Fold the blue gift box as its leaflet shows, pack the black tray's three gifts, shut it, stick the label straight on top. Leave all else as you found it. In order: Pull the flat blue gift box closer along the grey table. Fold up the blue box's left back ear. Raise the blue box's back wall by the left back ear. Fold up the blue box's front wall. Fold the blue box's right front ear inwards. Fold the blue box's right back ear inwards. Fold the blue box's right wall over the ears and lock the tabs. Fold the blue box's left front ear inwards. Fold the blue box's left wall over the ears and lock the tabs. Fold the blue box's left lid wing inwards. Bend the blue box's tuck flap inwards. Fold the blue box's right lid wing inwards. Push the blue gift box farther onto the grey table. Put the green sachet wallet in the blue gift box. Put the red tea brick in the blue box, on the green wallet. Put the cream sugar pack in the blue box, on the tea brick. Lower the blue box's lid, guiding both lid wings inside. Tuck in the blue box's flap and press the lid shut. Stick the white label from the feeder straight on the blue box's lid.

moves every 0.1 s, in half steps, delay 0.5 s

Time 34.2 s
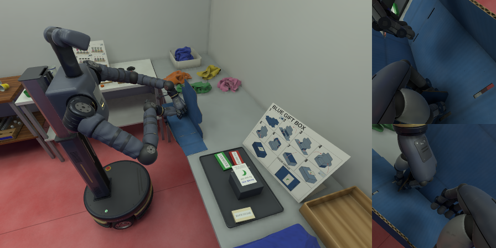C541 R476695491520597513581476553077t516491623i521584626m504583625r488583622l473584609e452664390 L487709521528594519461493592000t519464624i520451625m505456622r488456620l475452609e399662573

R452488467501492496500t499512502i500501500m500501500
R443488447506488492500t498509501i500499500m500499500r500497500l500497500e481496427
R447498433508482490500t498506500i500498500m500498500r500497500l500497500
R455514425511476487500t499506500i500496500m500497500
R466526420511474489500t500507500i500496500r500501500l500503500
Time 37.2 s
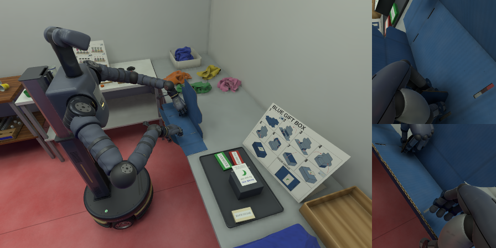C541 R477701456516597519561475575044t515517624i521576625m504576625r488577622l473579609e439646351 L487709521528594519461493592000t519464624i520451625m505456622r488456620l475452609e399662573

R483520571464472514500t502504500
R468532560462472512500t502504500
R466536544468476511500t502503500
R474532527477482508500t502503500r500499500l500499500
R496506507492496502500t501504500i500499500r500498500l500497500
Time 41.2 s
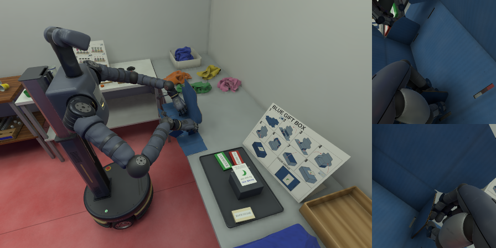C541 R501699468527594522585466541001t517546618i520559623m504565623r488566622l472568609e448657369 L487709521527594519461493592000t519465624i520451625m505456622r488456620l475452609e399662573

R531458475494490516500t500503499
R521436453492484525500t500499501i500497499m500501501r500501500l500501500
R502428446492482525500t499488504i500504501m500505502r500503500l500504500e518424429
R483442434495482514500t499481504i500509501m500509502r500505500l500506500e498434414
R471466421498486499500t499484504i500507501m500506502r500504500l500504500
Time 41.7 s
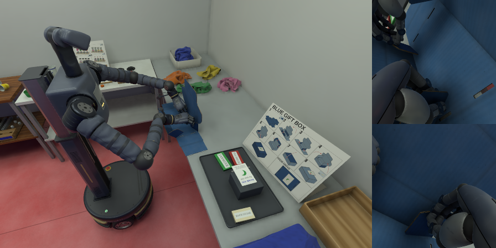C541 R502698484553583521580444522000t516549619i521558623m504558623r488560622l472562609e447671388 L487709521528594519461493592000t519465624i520451625m505456622r488456620l475452609e399662573

R464490410501490487500t499487502i500508501m500507501r500506500l500505500
R463508406505492478500t500494501i500504500m500504500r500503500l500503500
R465530408508494475500t500493500i500506500m500506500r500506500l500506500
R468548411509496473500t500497500i500502500m500502500r500502500l500502500
R472560418511498472500t500494500i500506500m500506500r500506500l500506500e414494432
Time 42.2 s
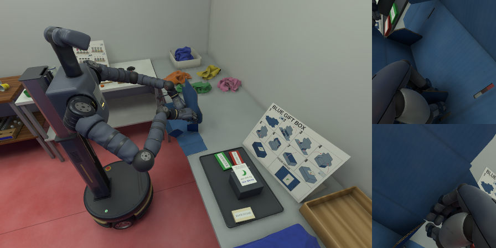C541 R502683472538590522583457535008t516538622i521560625m504561624r488563622l472566609e451656374 L487709521528594519461493592000t519465624i520451625m505456622r488456620l475452609e399662573

R474568426514500474500i500504500m500504500e427496451
R483552453510498483500e454500473
hold
hold
R507506504
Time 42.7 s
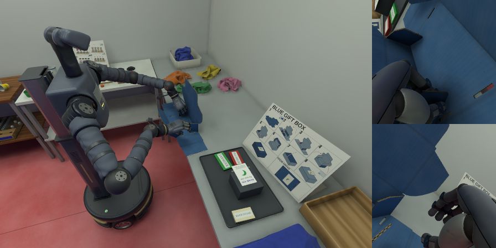C541 R492685448553580528571440537031t515524624i521570625m504570625r488570622l472572609e430652347 L487709521528594519461493592000t519465624i520451625m505456622r488456620l475452609e399662573

R507506502t500498500i500502500m500502500r500502500l500502500
R519506503491500515500t500489500i500511500m500511500r500510500l500510500
R535504507481496530500t500485500i500514500m500514500r500514500l501511500e535468507
R542502512475494540500t500488500
R544502511474494542500l501503500
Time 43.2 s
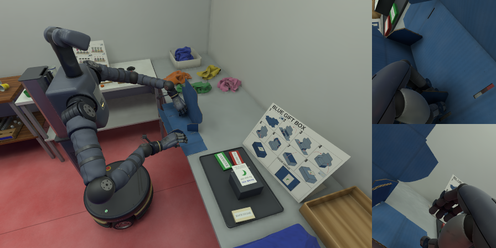C541 R488693437563570534562429533038t515520624i521574625m504574625r488575622l472577609e420651340 L487709521527594519461493592000t519465624i520451625m505456622r488456620l475452609e399662573

R542504512476494542500m500502500
R544504509474494544500l500502499
R544506511472494544500
R549506514473494546500
R552510515473494546500l499503499
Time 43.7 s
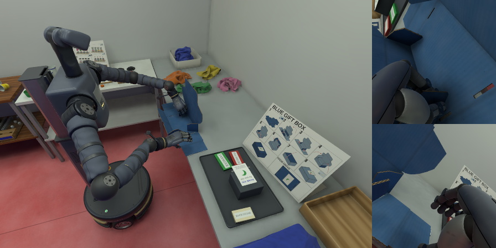C541 R493694438549583527572444542064t515507624i521587625m504586625r488587622l473588609e426646342 L487709521527594519461493592000t519465624i520451625m505456622r488456620l475452609e399662573

R560516517479494537500
R574526520486496524500
R580536520491498513500
R575544519e532512560
R551552513500500500500
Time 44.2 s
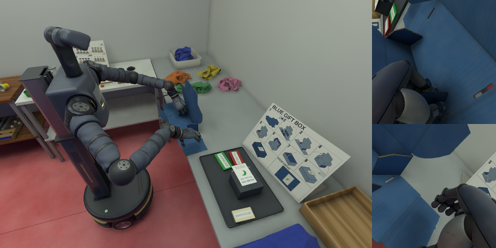C541 R502695439512599506583487554068t515505624i521588625m504588625r488589622l474587610e442638352 L487709521528594519461493592000t519464624i520451625m505456622r488456620l475452609e399662573

R522556505
R491544496
R471522491
R460508490
R456506491
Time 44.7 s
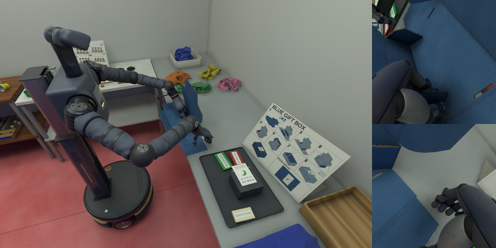C541 R518702444491599494581511557068t515505624i521588625m504588625r488589622l473588609e455638370 L487709521528594519461493592000t519465624i520451625m505456622r488456620l475452609e399662573

R467486494500500500500
R479460499503502495500
R472458497511504480500i502496501
R450476490520508466500i501499500m500496500
R434490486526510458500m500498500
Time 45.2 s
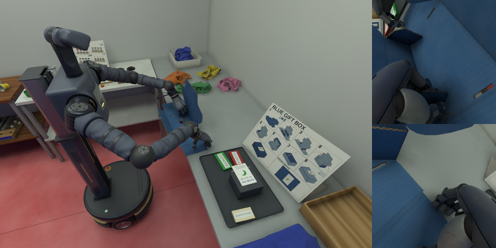C541 R515708442493600495582509557069t515505624i520590625m504589625r488589622l473588609e453641368 L487709521528594519461493592000t519465624i520451625m505456622r488456620l475452609e399662573

R435494488526510458500
R440498491524508458500i499501500
R440498493524508458500
R440498491524510458500m500501500
R440500491526510458500
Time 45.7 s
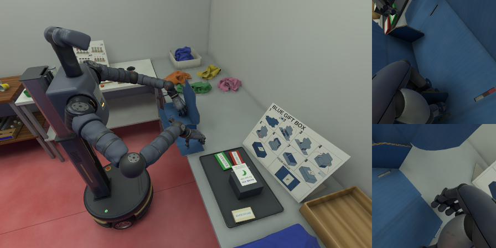C541 R505701440508600502584492554068t515505624i522588626m504589625r488589622l473588609e445640356 L487709521528594519461493592000t518465624i520452625m505456622r488456620l476452609e399662573

R440500491526510456500
R457500495519506468500
hold
R505506503
hold
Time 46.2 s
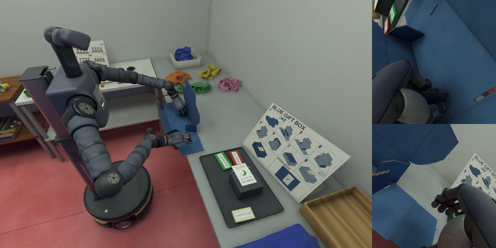C541 R489698438546586522576449540068t515505624i521589625m504588625r488589622l473588609e426648342 L487709521528594519461493592000t518465624i520452625m505456622r488456620l476452609e399662573

hold
hold
hold
R506504500
hold
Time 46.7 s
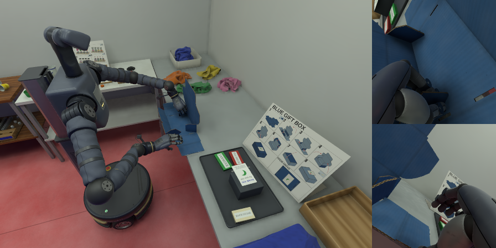C541 R480696436565570530564429529068t515505624i521589625m504589625r488589622l473588609e419654340 L487709521527594519461493592000t518465624i520452625m505456622r488456620l476452609e399662573

hold
R518538491503510489500e500528515
R528568480509518479500e495554528
R535572483509518479500e495562535
R542556493506514482500e501552535
R555534506504508491500
R562510517
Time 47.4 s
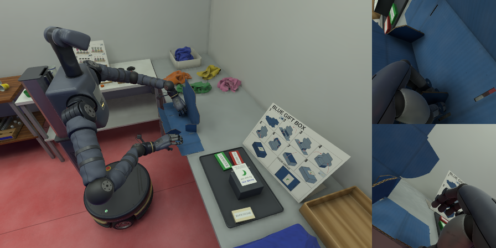C541 R480696436566569529564428528068t515505624i521589625m504589625r488589622l473588609e419653340 L487709521528594519461493592000t518465624i520452625m505456622r488456620l476451609e399662573

R549474514499502502500
R527446507497502505500
R515426509498504509500
R508420516497506511500e518472491
R505422528497510511500e526484505
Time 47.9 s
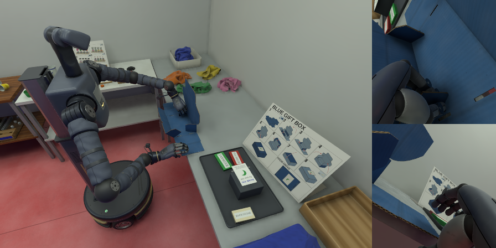C541 R491709433579557524554418516068t515505624i521589625m504589625r488589622l473588609e419666348 L487709521528594519461493592000t518465624i520452625m505456622r488456620l476452609e399662573

R500428537497512511500e530500521
R494434547497514511500t500502500e535520540
R490442556497518511500t501503500e543536561
R489456567499520511500e547548585
R488470571498518509500t501499501i500502500m500502500r500503500l499505498
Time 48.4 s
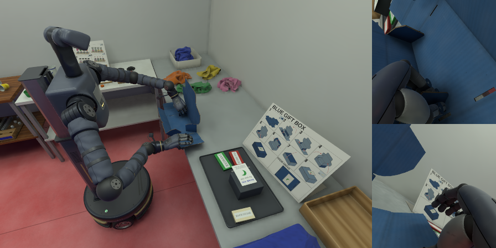C541 R495692436576562520560421515070t515504624i521589625m504589625r488589622l473588609e423662348 L487709521527594519461493592000t518465624i520452625m505456622r488456620l476452609e399662573

R485498568499512504500
R481526561499504502500t501497501i500503500m500503500r500503500
R475548548499498502500t502496500i500503500m500503500r500503500l500505498
R467554533501494502500t502496500e486524516
R454554514501488502500t503496499
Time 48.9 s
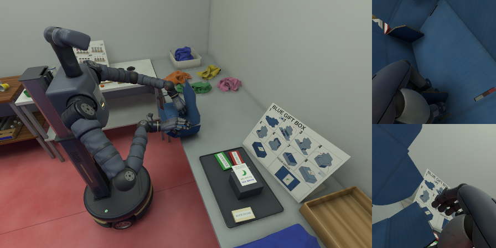C541 R491677449572569508569428507068t514505624i521589625m504589625r488589622l473588609e433668361 L487709521527594519461493592000t518465624i520452625m505456622r488456620l476452609e399662573

R441546497500484500500
R434542484500484500500
R437538488501486502500t499500500i501500500l499503499e468502463
R462530512501504502500t499501500e482524517
R487520537500520500500t499502500i501499500r500497500l499501500e492546570
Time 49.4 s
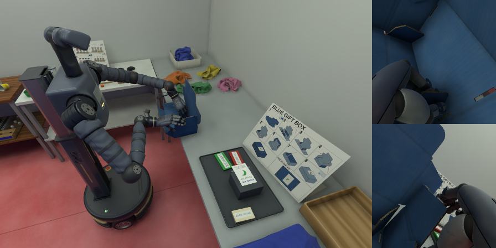C541 R483684461571570507570429507076t514502625i521593625m504593625r488594622l473591608e434678376 L487709521527594519461493592000t518465624i520452625m505456622r488456620l476452609e399662573

R511512541498516501500t500508501i501495501m500498500
R527510530497502503500t500515501i501491501m500496500r500495500l500496501
R539508521499494502500t500523500i501487501m500493500l500497501
R541508520499490502500t501528497i501484500m500492499r500496500l500496501
R542510520499488502500
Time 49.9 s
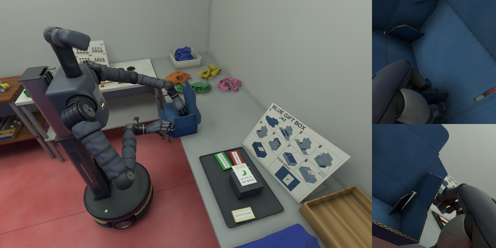C541 R468693460571570512569428510079t515500624i520595625m504593625r488594622l473594607e426681370 L487709521527594519461493592000t518465624i520452625m505456622r488456620l476452609e399662573

R542510520497486505500t501517495i502483498m500489499r500492500l500492500
R536510519490476511500t501506498i502487499m500490500r500486500l500487500
R528512521482466517500t501497500i502493500m500494500e536456472
R521514524475458521500t502493502i502499501m500500501e544444470 L498544507
R516516523470456527500t501494501e544438472
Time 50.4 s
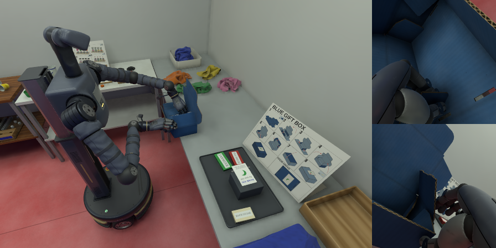C541 R473693466571570511569428510046t515524624i518584625m504585625r488588622l472589609e428684378 L487709521527594519461493592000t518465624i520452625m505456622r488456620l476452609e399662573

R513518519466456528500t501496501i502500500e544436478
R511520518466456528500t500497500e546434486
R509524518464458528500t500497500m501498500
R508530516462458529500t500497500m501498500 L500544506
R506534513460460527500i500501500r500499500
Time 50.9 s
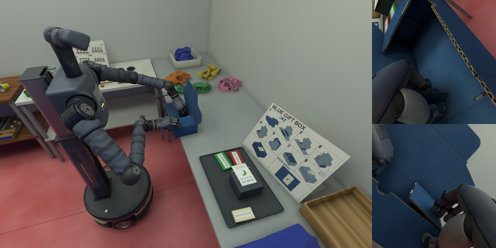C541 R478694470559579519570439537039t515523624i519577625m504577625r488574622l472576609e435675372 L487709521528594519461493592000t518465624i520452625m505456622r488456620l475452609e399662573

R504534507462464522500t500494500i500505500m500504500r500503500l500503500
R499528498486472510500t500493500i500506500m500505500r500505500l500505501
R496522486512480499500t500495500i500503500m500503500r500504500l500505500
R498518478522482496500t500491500i500507500m500507500r500509500l500511500
R506516476520480497500t500496500i500503500m500503500r500502500l500507500
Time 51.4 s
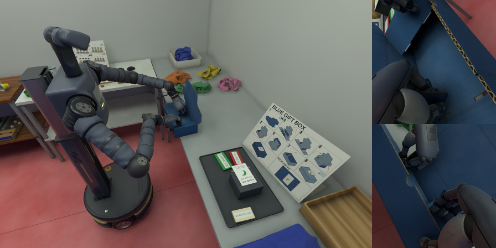C541 R477698474535593508557472577044t515518624i521577625m504578625r487577622l472576609e447659370 L487709521527594519461493592000t518465624i520452625m505456622r488456620l475452609e399662572

R512516476516480498500t500491500i500508500m500509500r500507500l500510498
R516514475512482499500m500507500r500505500
R514510482506488500500m500506500r500504500
R513506493502496501500m500503500l500503499
Rr500498500
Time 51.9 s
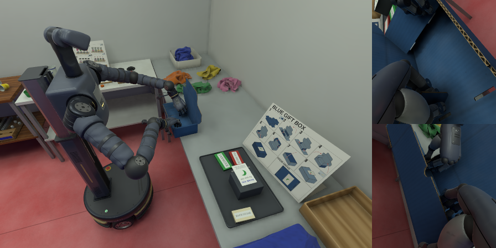C541 R475703472531594514538474589061t515509624i521585625m504586625r487588622l472587610e447653365 L487709521527594519461493592000t518465624i520452625m505456622r488456620l475452609e399662572

Rr500497500
R515506500499500502500t500503500i500498500m500497500r499499500l500498501 Lt501468484i498518491m500503498r500501499
R529508507494486502500m500495500 Lt502464482i498520490m500504498r501502499
R547508514488470503500t500506500i500495500m499500500 Lt502464481
R550504518485468500500t500509501i500497500m500499500r500498501 Lm500504498
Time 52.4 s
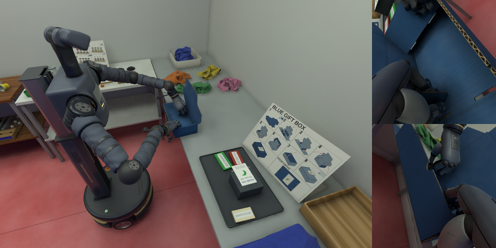C541 R475704468530592525527467590076t515502624i521591625m504594625r488596621l473593608e443650358 L487709521527594519461493592000t518465624i520452625m505456622r488456620l475452609e399662572

R543500515485472498500r500498501e556410554
R531502517485474498500t501507500i500496500m500496500e550408563
R536500511484476496500t500505500i500495500m500496500e544402571 Le497510495
R537500509484482494500i500495500m500496500e530428560 Le498510494
R536500511484484494500t500504500i499494500m500496500e515480533
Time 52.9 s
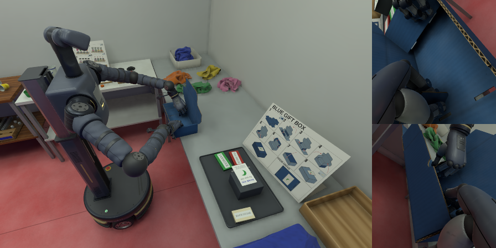C541 R480705470526594524514472595069t515506624i521588625m504593625r487595621l473592608e449642361 L487709521528594519461493592000t519465624i521452625m504457622r489457619l476452609e399662572

R530502511484484496500t500504499i499494500m500496500e507514517
R530504511487482497500t500497500i499500500r500498500l500497501e507524519
R543504515484482494500t500496500i500501500m500495500r500489500l500495501
R557504520483482492500t500499500m500495500l500492501 L498542507
R548508516488486495500m500495500r500489499l500496500 L498536507
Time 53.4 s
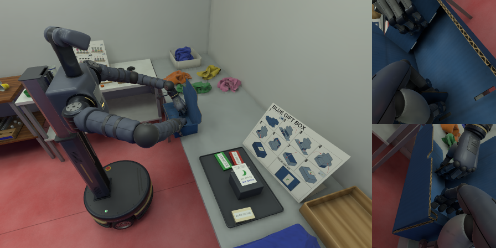C541 R488704473526595517492485599056t515515625i522585625m504588625r487594622l473592608e461620377 L487709521528594519461493592000t519465624i521452625m504457622r489458619l475452609e399662573

R531514506496492499500t500501500i500498500m500499500l499495500 L498530507
R518516497t500505500i500495500m500499500r500496500 L497522505
R512514497t500506500i500495500m500498500r500497500l500496500 L497516505
R507512496t500506499i500495500r500497500l500497500 L499510504
R505510495t500505499i500495500m500497500r500496500l500496500 L501506502
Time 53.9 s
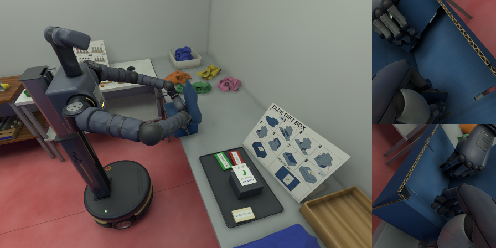C541 R498704476529595508476499597054t515515624i521585625m504582625r487584622l473584610e463624384 L487709521528594519461493592000t519464624i521452625m504457622r489458619l475452609e399662573

R504510493t500504500i500495500m500496500r500496500l500496500
R504508493t500503500i500495500
R502506493t500503500i500495500m500497500r500497500l500497500
R502504493498500499500t500503500i500495500m500496500r500497500l500497500
R502504491493500498500t500504499m500496499r500497500l500497500 Lm502505497l499500500
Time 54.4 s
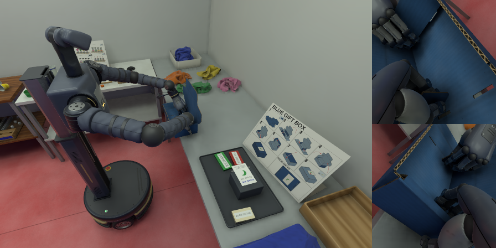C541 R501707476529595508474500597044t515521624i521581625m504580625r487577621l473579610e463628385 L487708521526595520461492592000t519464624i521452625m503456623r489458619l475451609e399661573

R503502489487500497500t500505499i500495499m500496499r500497500l500497500
R504500491487500497500t500506499i500494499m500496499r500496500l500497500
R503502495491500498500r500497500 Lm499507496l501500500
R499500498498500499500t500504500i500495500m500497500r500497500l500498500
R501500498502500499500t500505499i500495500m500497500r500497500l500498500 Lt501465482l498500500
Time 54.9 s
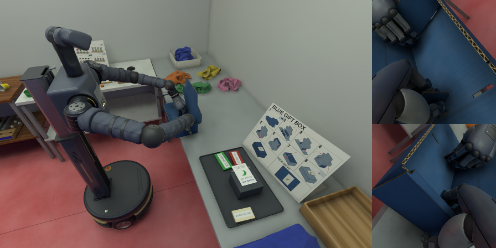C541 R502708474530595507474501597034t515526624i521575625m504575625r487572622l473574610e463629384 L487708521526595519461492592000t519464624i521452625m503456623r489458619l474451609e399661573

R501498498507500502500t500506498i500494499m500496499r500497500l500497500
R501498498509500502500t501507498i499493498m500495499r500496500l500497500 L501506502
R501498498509500502500t501507498i499493498l500497500
R502498499509500502500t501507498m500497500
Rt501508498m500497500r500498500
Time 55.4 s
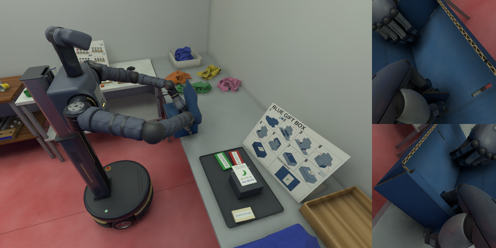C541 R502708472532595500474508596022t516533623i521570625m504571625r487569622l473570610e464625386 L487708521526595519461492592000t519464624i521452625m503455623r489458619l475451609e399661573

R501498502502500501500t501509498i500496500m500497500r500497499l500498500
Rt501510496i500495499m500496499
Rt501512496i500494499m500496499r501496499l500497500
Rt501513495i500493499m500495499
R494498502506498500500t501514495i500494499
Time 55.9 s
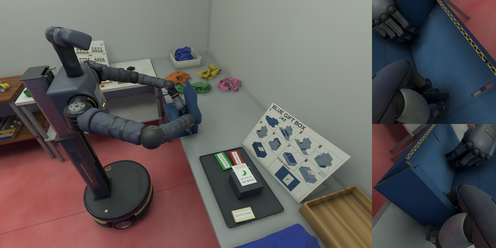C541 R502707472530595507474501597012t516538622i520564624m504566624r487565622l473566610e462628383 L487708521526595519461492592000t519464624i521452625m503456623r489458619l474451609e399661573

R488494503513498503500t501516494i500493498m500496499r500497499l500498500
R490494503518498506500t501517493i500493498m500495499r500497499
R496496501520498507500t501518492i500492497m500495498l500498500e486532477
R500498500522500507500t501519492m500495498r500497499l500497499
R501498502520502505500t501520491i500491497m500494498
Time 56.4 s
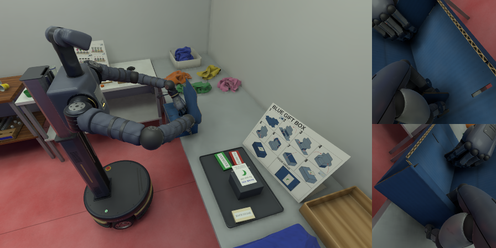C541 R502707472530595508474500596007t516540622i521561624m504562624r488563622l473563610e462629382 L487708521526595519461492592000t519464624i521452625m503456623r489458619l474452609e399661573

R501500502513502503500t502521491
Rt502523490r500496499
Rt503524489m500494497
Rt503524488i499491497 Ll496498501
R501496504499500498500t503525487m501493496r500495498l501495499
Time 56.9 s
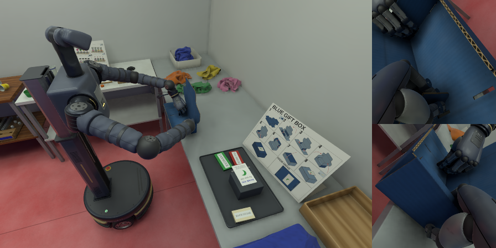C541 R500706472525594524473483595005t516541622i521559624m504561624r488562621l472564610e459636376 L487708522526595520461492592000t519464624i521452625m503456623r489458619l475452609e399661573

R500498506487502491500t503526486i499490496
R496502509473502482500t503526486i499489495m501492496r501494498
R496504509471504470500t503527486i499488496e526412537
R496506509482502461500t502525487i500489496r501496499e524404543
R497504505495500464500t501518492i500493498m500495498r500497499l500499500e512426528
R492504502504498474500t500512495i500497499m500497499r500499500l499500500
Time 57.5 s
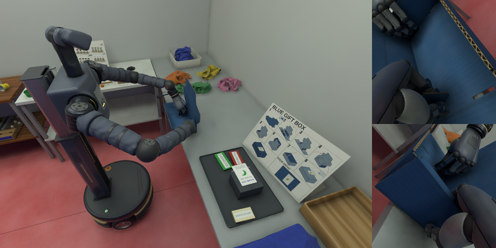C541 R500707472524593526472481594004t516541622i521559624m504561625r487562622l473565610e458639375 L487708522526595520461492592000t519464624i521452625m503456623r489458619l475452609e399661573

R492506502507498480500t499507497i500499500m500498499
R494506502507498480500t499503499i500502501m499500500
R496510501508498477500t499502500
R496516501510498475500 Lt502464482m502507495l496499500
R499522496512500476500
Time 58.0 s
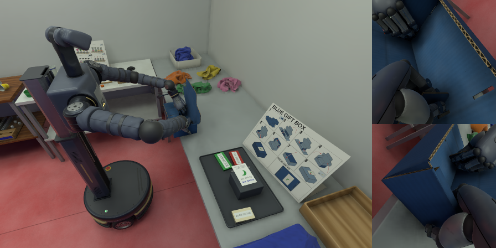C541 R501708472548587509473505596004t516541622i521559624m505560624r488560621l473560609e463620383 L487708522526595520461492592000t519464624i521452625m503456623r489458619l474451609e399661573

R500528492512500482500t500498500m500500501r500502500l500503500
R501534489510498489500t499499500i500499500
R503538489508496492500 Ll494498501
hold
Rt499503499
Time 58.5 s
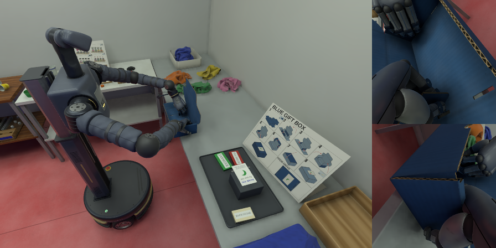C541 R500707473563576515472504596011t515535624i521562625m504560624r488559621l472560609e459634374 L487708522526595520461492592000t519464624i521452625m503456623r489458619l475451609e399662573

R506504498500500500500t499504499 L506504498500500500500
hold
hold
Rt500505499i500499500 L500502500t503465482m501508495l497500500
R500502500t501506499m501500500
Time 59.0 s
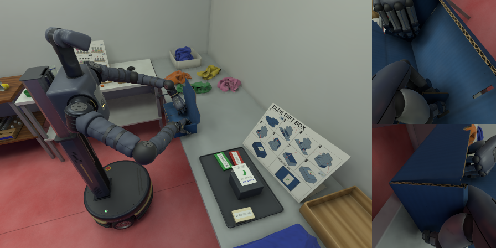C541 R499707474566573519474499596015t515531625i521561625m504560625r488561621l473563609e456639372 L486708522526594520461492592000t519464624i521452625m504456623r489458619l475451609e399662573

Ri500498500
Rt501507498 L501504502
Rt501508498
R499512498504498493500 L500504500501498502500
R500528494509494485500t501509498i500497499 L499506498499498504500m501509494l499500501
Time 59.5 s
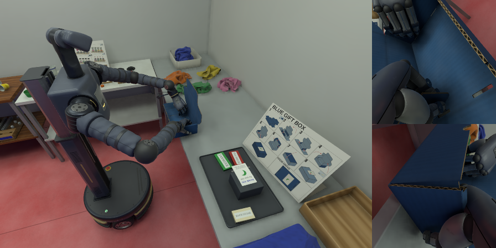C541 R500707473564575517474500597016t514530625i521562625m504561625r488561621l473563609e457638372 L487708522527594520462492592000t519464624i521452625m504455623r489458619l473450609e398662574

R501538487509494485500 L499508496499498504500
R502540485503496489500t500511497
Rt500512497 L506512498501500504500
R505540486t501512497 L508512498
Rm499499500
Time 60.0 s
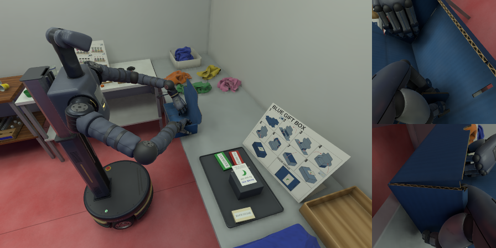C541 R500707474566573519474499597016t515530625i521561626m505561625r488561621l473563609e456640372 L487708522527594520461492592000t519464624i521452625m505455623r489458619l473451609e399662573

Rt502512497i500496499
R503534489502496493500t502517495i499492497m500496498r500494500l500494500
R504526491493494504500t504528490i499485495m501493497
R505516495487494514500t506538481i499478491m501489495
R506506498487496520500r500495498
